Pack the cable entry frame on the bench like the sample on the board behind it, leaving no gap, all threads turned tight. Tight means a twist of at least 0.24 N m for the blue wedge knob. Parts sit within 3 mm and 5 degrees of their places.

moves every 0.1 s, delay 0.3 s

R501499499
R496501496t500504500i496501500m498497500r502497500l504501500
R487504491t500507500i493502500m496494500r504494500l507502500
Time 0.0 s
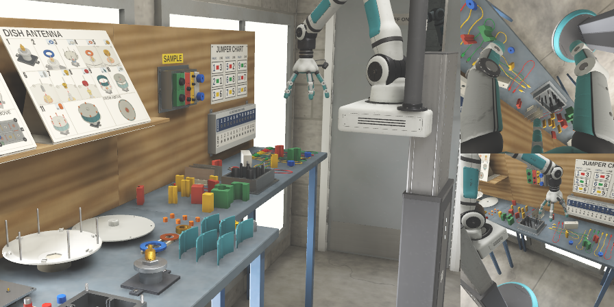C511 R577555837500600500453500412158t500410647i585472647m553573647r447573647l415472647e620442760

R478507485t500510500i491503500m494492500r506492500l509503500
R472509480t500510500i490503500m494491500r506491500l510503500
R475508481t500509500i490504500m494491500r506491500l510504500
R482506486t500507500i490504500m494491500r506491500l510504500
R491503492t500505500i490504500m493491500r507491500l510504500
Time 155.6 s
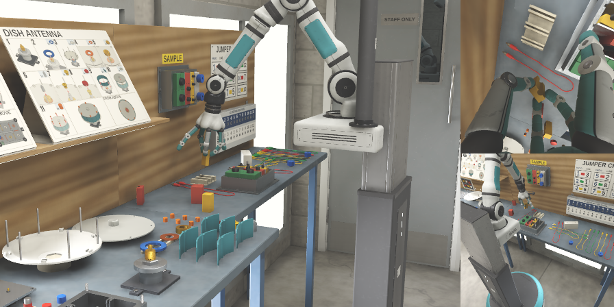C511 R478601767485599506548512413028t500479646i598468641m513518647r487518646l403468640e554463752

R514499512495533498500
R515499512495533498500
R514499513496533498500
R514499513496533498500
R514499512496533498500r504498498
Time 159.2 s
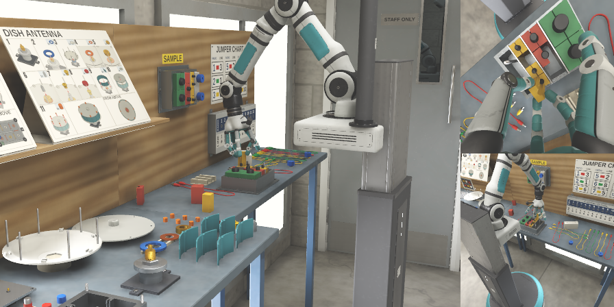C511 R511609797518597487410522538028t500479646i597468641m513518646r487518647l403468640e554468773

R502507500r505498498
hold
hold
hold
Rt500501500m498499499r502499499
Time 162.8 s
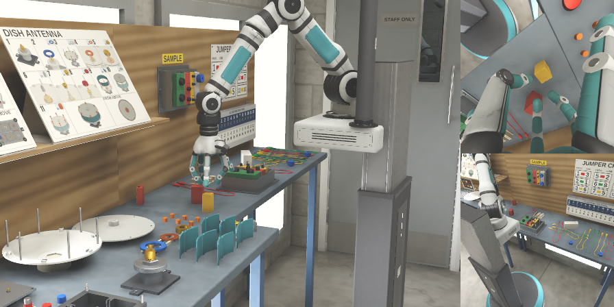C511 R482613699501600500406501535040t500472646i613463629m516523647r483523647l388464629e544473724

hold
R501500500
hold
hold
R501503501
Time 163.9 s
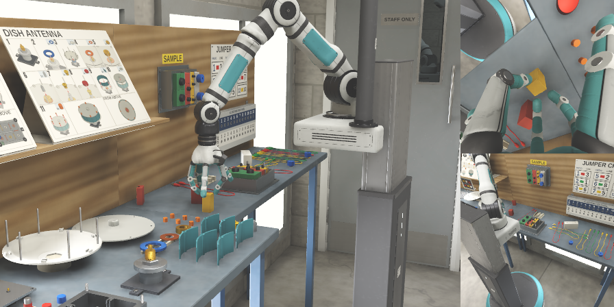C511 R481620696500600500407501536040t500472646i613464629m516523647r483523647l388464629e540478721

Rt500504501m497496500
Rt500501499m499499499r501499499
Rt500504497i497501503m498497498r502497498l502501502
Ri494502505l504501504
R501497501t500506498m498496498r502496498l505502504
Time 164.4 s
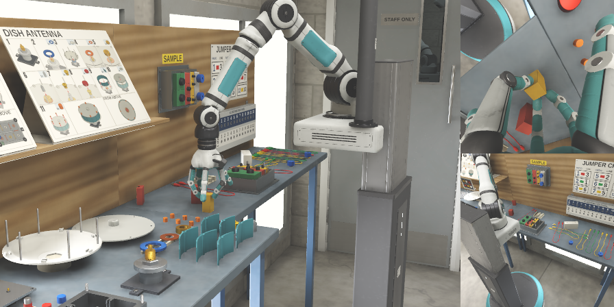C511 R481623696500600499407500536031t500476647i613464629m514519647r487519647l388464629e539479720

R501488501i494502505l506502505
R502477501i494502505l506502505
R502466500i494502505l505501504
R501459500i494502504l506502504
R502461503i497501502m499496499l506502504
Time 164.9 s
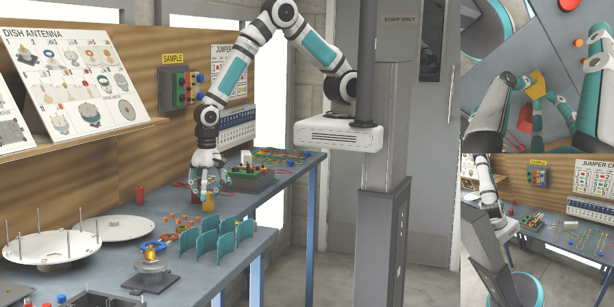C511 R481621696500600499407500536030t500477646i607465634m513519646r487518647l393465633e540478721

R504468507
R509479516i498501501l503501502
R513489527
R518495538
R522498545501501500500
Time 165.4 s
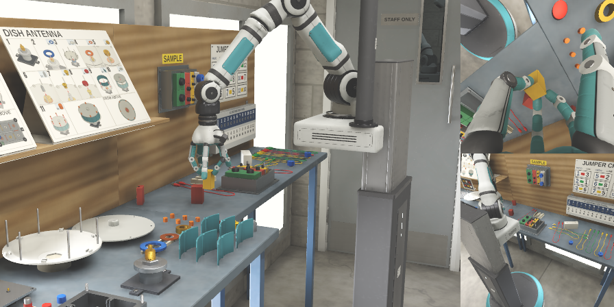C511 R482602697500600499407500536030t500477647i601468639m513519647r487518647l400468639e550468725

R523499548
R523499549
R523499549500501500500
R524499549
R523499548i499500500m499495498r500496499
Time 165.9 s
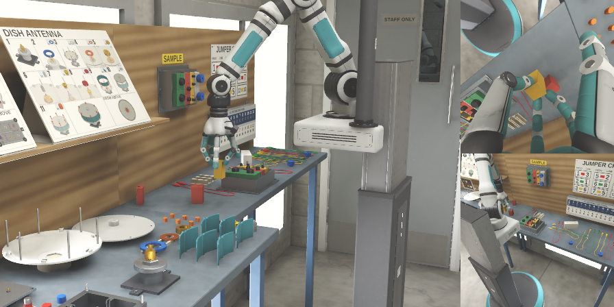C511 R491600718500600500407500537030t500477647i598469640m513519647r487518647l402468640e558461735

R523499548501501500500
R523500548
R524499549
R524499549501501500500
R523499549
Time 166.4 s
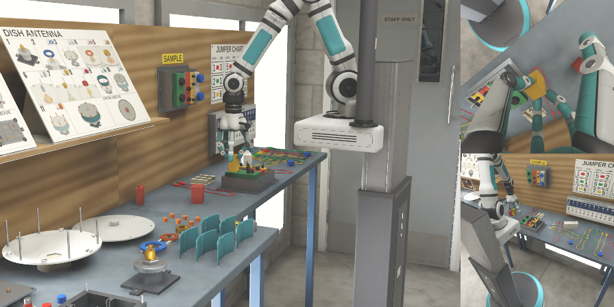C511 R503600745500600499408500538030t500477647i597469640m513518647r487518647l402468640e567457745

R523499549
R523499548
R521499545501501499500
R518500540
R513501528
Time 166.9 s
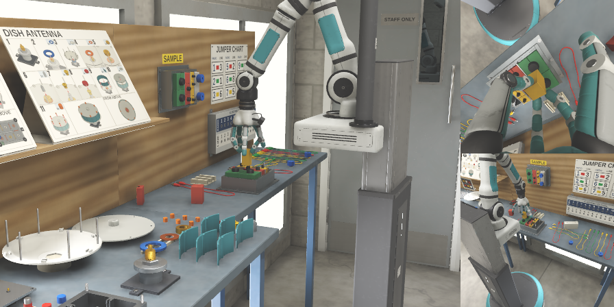C511 R516600772499600499408500539030t500476647i597469640m513518647r487518647l402468640e574455754

R507502515
R503503506
R501504502
R501504500
hold
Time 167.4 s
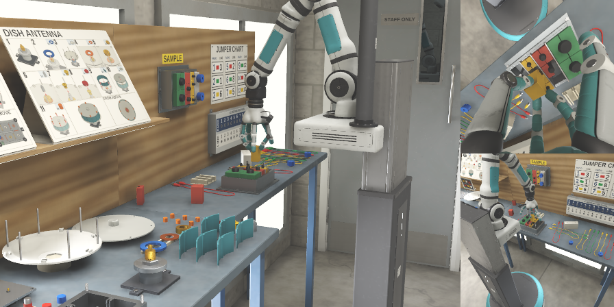C511 R524600789500600500408500540030t500476647i597469640m513518647r487518647l402468640e575455759

R501500500
hold
hold
R500501499
R500502498500499499500
R500505498
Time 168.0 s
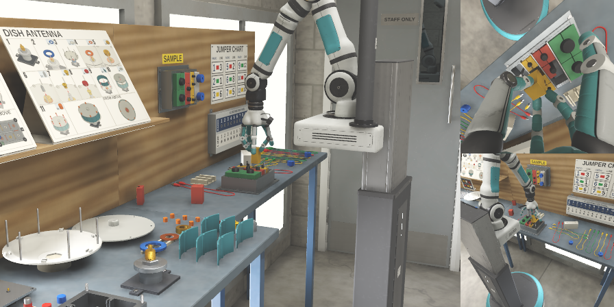C511 R524602789500600500408500540030t500476647i597469640m513518647r487518647l402468640e574456760

R501509499
R501510500
R502511501
R501513501
R501515500
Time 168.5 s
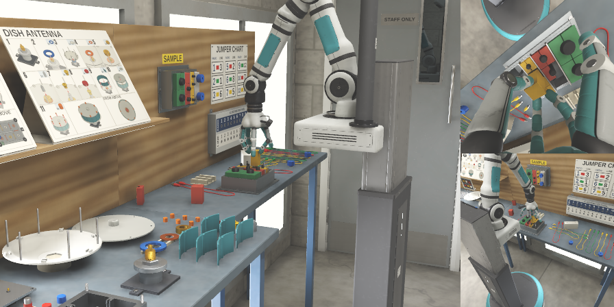C511 R523605789501600500408501539030t500476647i597469640m513518647r487518647l402468640e571457761

R501514500
R502512500
R502506500
R501501500
hold
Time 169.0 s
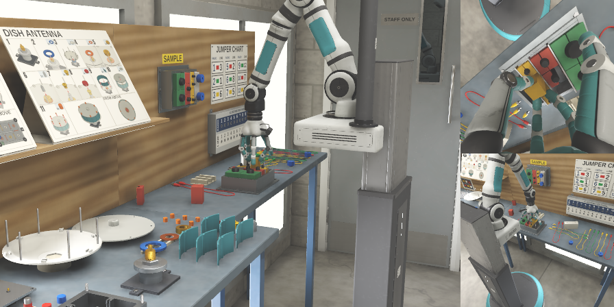C511 R523613789501600500408501539030t500476647i597469640m513518647r487518647l402468640e565460765

hold
R501500500t500504498m500497499r500498499
R501501500t500501500m500499500r500499500
Rt500499500m500501500r500501500
hold
Rt500499500m501501500r499501500
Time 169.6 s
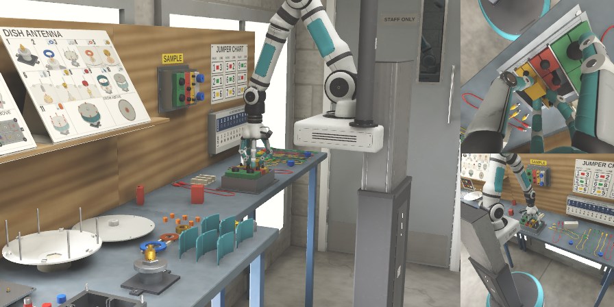C511 R523615789501600500408501539030t500476647i597469640m513518647r487518647l402468640e563461766

R501498500
R501491500t500496500i506498496m503503500r497504500l494498496
R498485498t500500499i509497494m501501500r499501500l490497493
R491487491500499501500t500497500i509497494m503503500r497504500l490497492
R482493484500498501500t500495500i507497495m504505500r496505500l491497493
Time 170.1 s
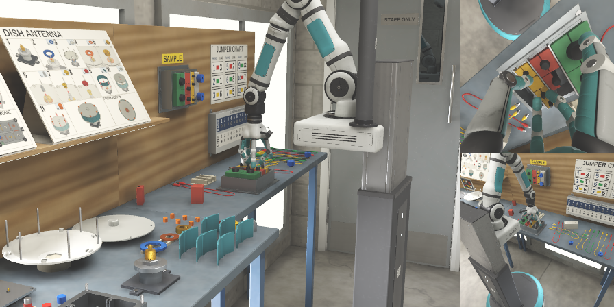C511 R523614789501600500408501539033t500475647i597469640m514520647r486519647l402468640e563461766

R470498476500497501500t500491500i506498495m506508500r494508500l494498495
R462500469500496502500t500489500i506498495m507509500r493509500
R459501466500495502500t500489500m507510500r493510500l498499498
R459502466499495502500t500488500m507510500r493510500
R459502466499494503500t500488500i502499499m507510500r493510500
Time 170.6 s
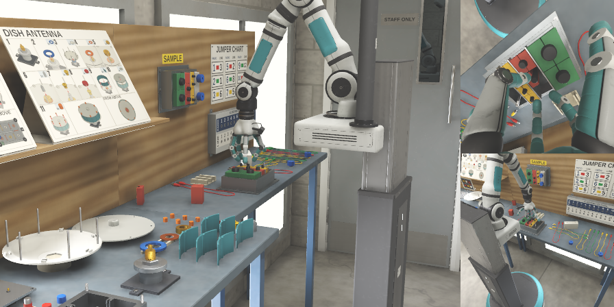C511 R513610780500600501407500536049t500467647i608465633m519526647r481526647l389464631e563460761

R460501466500494503500t500491500m506508500r494508500
R460501466500494503500
R460501466499493503500m502503500
R459501466499493504500
R459501467500493504500
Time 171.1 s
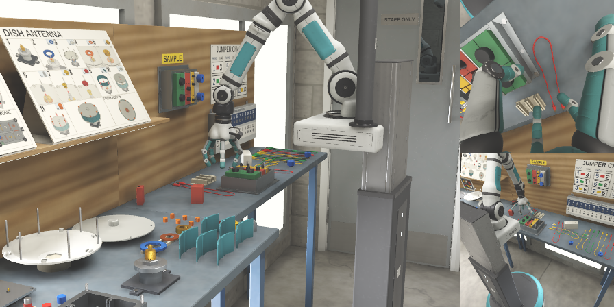C511 R489611761496600501403496526082t500451647i613463629m529539647r471539647l387463629e551465753

R460501467500494503500
R460501466500494503500
R460501466500494503500
R459501466500494503500
R459501467500495503500
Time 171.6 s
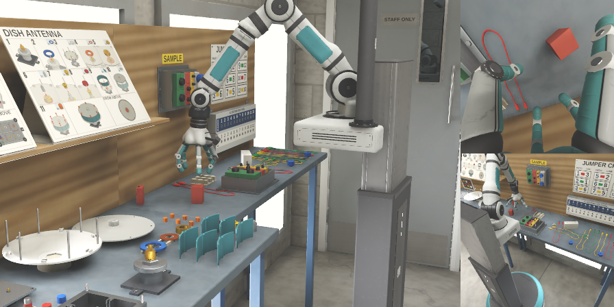C511 R466613742491600500401491514085t500450647i613463629m530541647r470541647l387463629e541473745

R461501468500495503500
R466501471500496502500
R472502477500498502500
R482505486500499501500
R490508493500499501500
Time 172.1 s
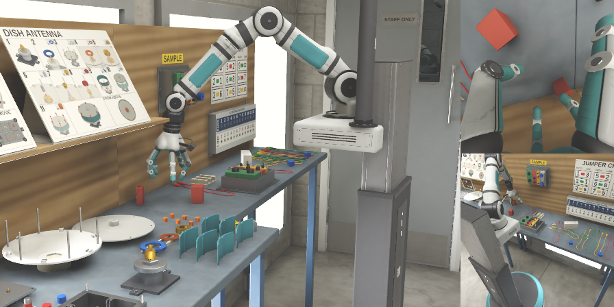C511 R443614723487599500401487503085t500450647i613463629m530541647r470541647l387463629e530485736

R495508498
R498507500
R500503501
hold
hold
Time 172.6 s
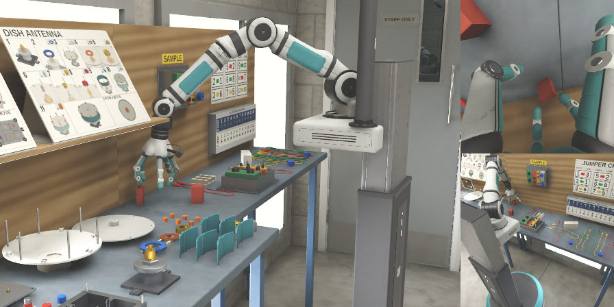C511 R435618717486599500401486501085t500450647i613463629m530541647r470541647l387463629e524494732

R500505502500498500500
R498512503500497500500
R497515502500498500500
R496513501
R498509500
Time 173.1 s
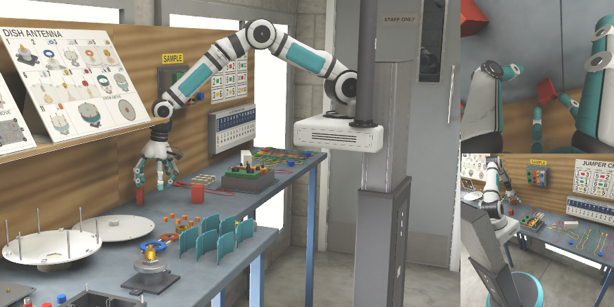C511 R435621718486599500401486500085t500450647i613463629m530541647r470541647l387463629e523495732

R499505500
R500502500
hold
hold
Rt500502500m499498500r501498500
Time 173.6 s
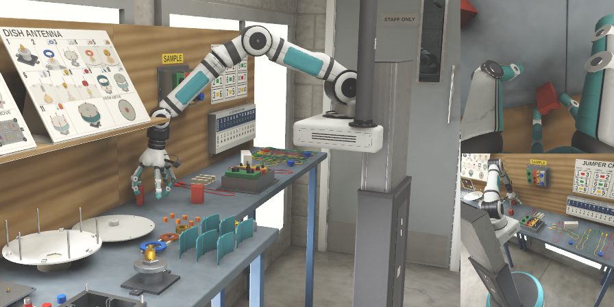C511 R432626718486599500401486498085t500450647i613463629m530541647r470541647l387463629e521501732

Rt500506500m497496500r503496500
Rt500509500m495493500r505493500
Rt500506500m497496500r503496500
Rt500506500m497496500r504496500
Rt500502499m499499499r502499499
Rt500503499i497501503m498498499r503498499l504501504
Ri495502505r502498499l505502505
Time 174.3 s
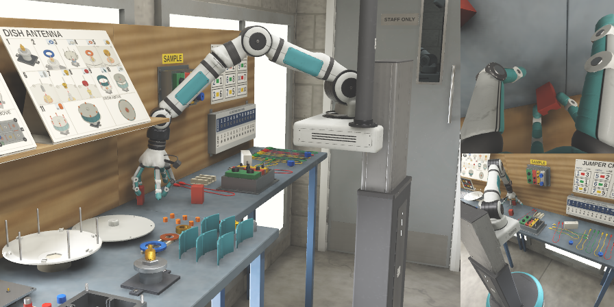C511 R432627718486599500401486498072t500457647i613463629m527536647r473536647l387463629e520501732

Ri495502505l506502505
Rl504501503
Ri498501502l502501502
Rl504501503
Ri499500501
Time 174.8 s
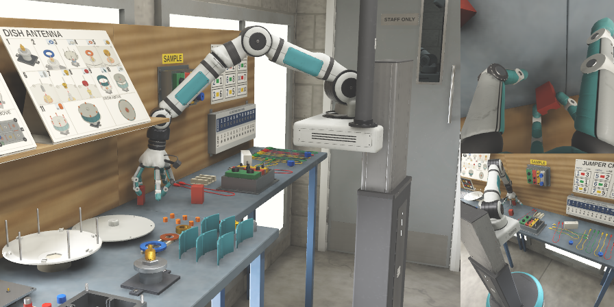C511 R432627718486599500401486498068t500461646i609464633m527535646r474534646l391465633e520501732

Rl502501501
Rl501501501
Rl502501501
hold
hold
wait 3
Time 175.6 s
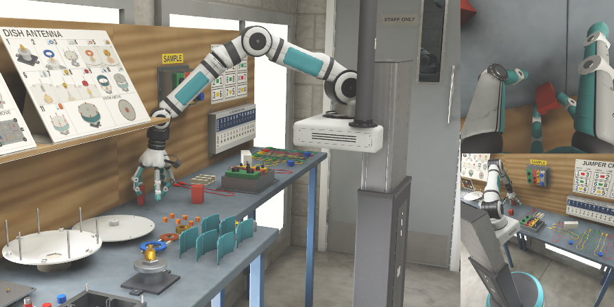C511 R432627718486599500401486498068t500461646i607465635m527535646r474534646l399467638e520501732

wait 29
R502499500
R506498499
R510497496
R514497494500502500500
R516498493500505500500
R517499494500510500500
R517498495500515500500
R518498495500517500500
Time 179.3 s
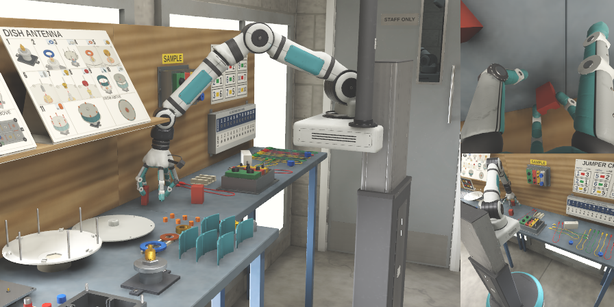C511 R437626716486599500401486501068t500461646i607465635m527535646r474534646l399467638e522498731

R518498496500516500500
R515499498500512500500
R512500499500508500500
R507500499
R503500500
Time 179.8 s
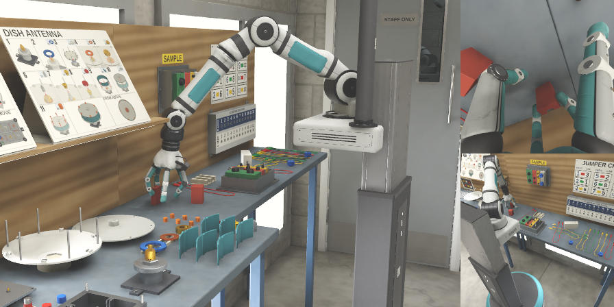C511 R446626713487599504405486527068t500461646i607465635m527535646r474534646l399467638e525493728

Rt500497500i501500499m499501500r501501500l497499498
Rt500492500i504499496m501504500r498505500l492497494
Rt500489500i505499496m503506500r496507500l489496491
Ri506498495m503506500r496507500l492497493
Rl494498495
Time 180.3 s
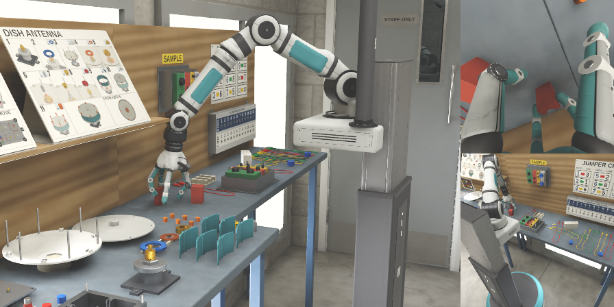C511 R448627713487599505406486532069t500459646i607465635m527535646r474534646l398467637e526492727

Rr499502500
hold
R502498500
R503491499
R505483499
R506480499
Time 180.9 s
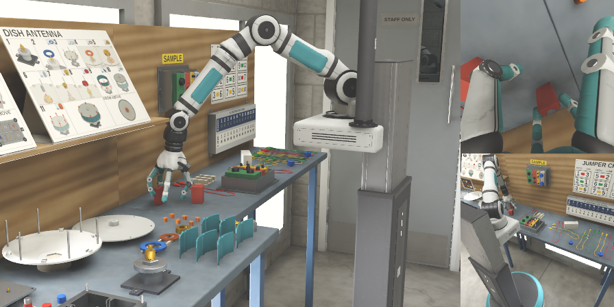C511 R448627713487599505406486532086t500449646i612464630m530541646r470541646l387463629e526492727

R506482499
R504489499
hold
hold
hold
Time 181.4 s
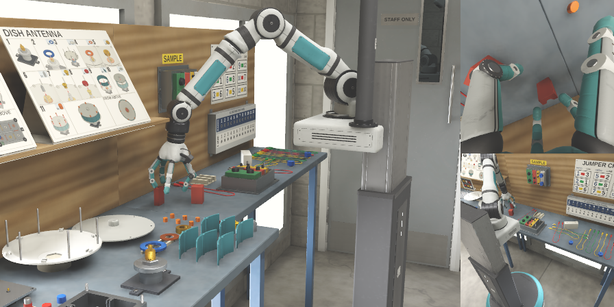C511 R450619712487599505406486532086t500449646i612464630m530541646r470541646l387463629e530487728

R502489501
R502481501500498500500
R501481501501487499500
R500487501503473498500t500501500m499499500r501499500
R498490501504465497500t500504500m497496500r503496500
R498494501504461497500t500508500m495493500r505493500
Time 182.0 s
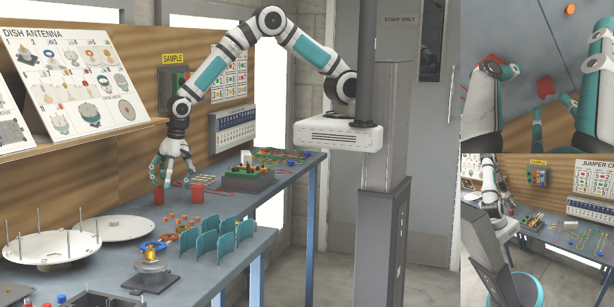C511 R450615712487599504406486531086t500449646i612464630m530541646r470541646l387463629e532484728

R497496502504460497500t500510500m494491500r507491500
R497497502504460497500t500511500m493491500r507491500
R497499502503459497500t500511500m493491500r507491500
R497500501503459497500t500511500m493491500r507491500
R497500502503460497500t500511500m493491500r507490500
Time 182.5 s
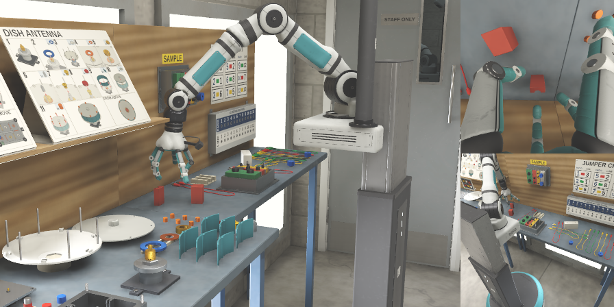C511 R449611713490599504406491467072t500456646i612464630m526536646r474536646l387463629e532483729

R497500502503460498500t500511500m493490500r507490500
R497500502502460498500t500511500m493490500r507490500
R497499502502460498500t500502499m498497499r502497499l501500501
R497500502502460498500t500512494i499500501m493490494r507490494l503501503
R498501502502460498500t500501501i501500499m499498500r501498500l501500500
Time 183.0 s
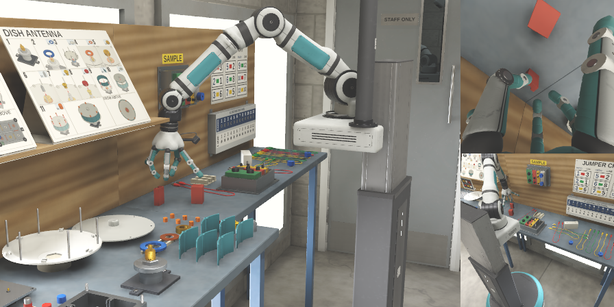C511 R446611713493600503456499410039t500473646i612464630m516523647r484523647l387463629e530486730

R497500502501460498500t500501502m499498501r501498501
R497499501501460498500t500498504
R497500501501460498500t500507496i501500499m496495497r504495497l498500499
R497501502500460498500t500519489i498500502m490487491r510486491l500501500
R496502502500461498500t500502499i502499498m499499500r501499500l496499496
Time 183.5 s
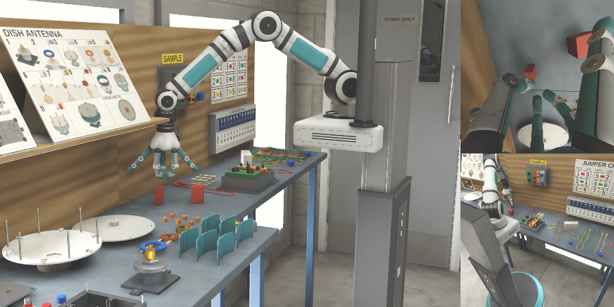C511 R444612714496600501530502405022t500481646i611464631m511515645r489515646l390464632e528489730

R497503502500463499500t500504499i500500499m498497499r502497499l500500499
R498506502500472499500t500489507i503499497m504507505r496508505l497499497
R498507502500483500500l498499498
R499508501500492500500
R501507501
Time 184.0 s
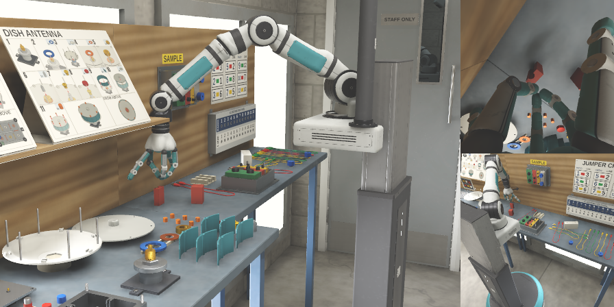C511 R441613715499600500587501450008t500489643i611464631m508510643r492510644l389464631e525493731

hold
hold
hold
R502504501
R502509501
